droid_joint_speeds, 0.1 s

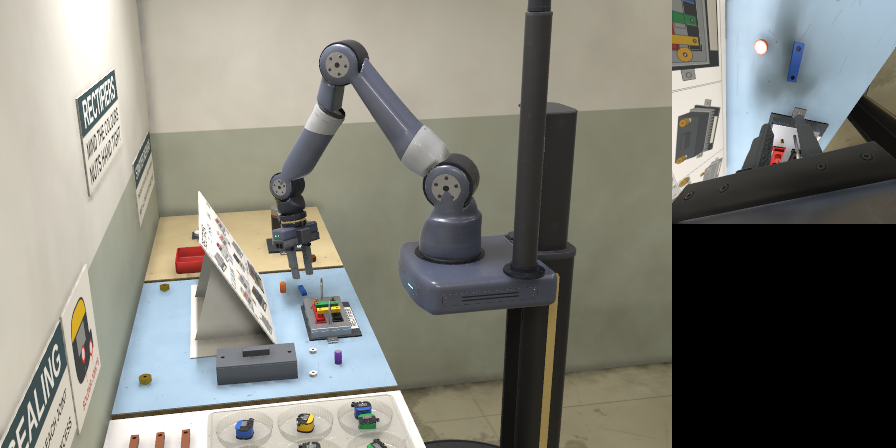R joints 29 48 99 9 44 22, 394 -156 82, -11 18 -98, -85 -53 0, 32. Torso joints 581. Base. Camera 562 1568 771, -14 -94 -31, -99 15 -2

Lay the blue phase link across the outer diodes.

[0.13, 0.02, 0.08, -0.20, -0.42, 0.60, 0.71, 0.000, 0.000, 0.000, 0.00]
